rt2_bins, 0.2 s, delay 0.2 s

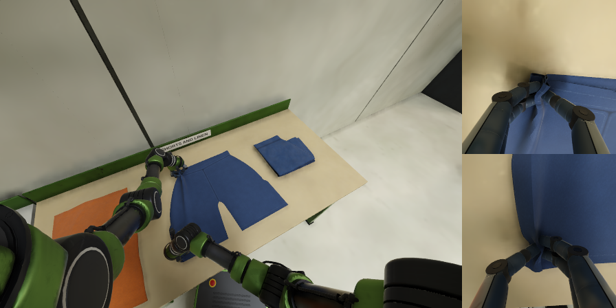R 237 242 838, 7 5 -100, 53 -85 0, 0, tips 0 -6 143, 12 7 147, -12 8 145. L 644 351 838, 7 4 -100, 53 -85 0, 1, tips 0 11 145, 12 -6 147, -12 -8 145. Base. Head 4 53. Camera 107 7 1769, 60 5 -80, 8 -100 0

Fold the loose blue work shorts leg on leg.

0 130 124 140 134 126 128 255 128 128 128 128 128 128 128 128 128 129 128 134 129 128 128 255 128 128 128 128 128 128 128 128 128 128 128 128 128 128
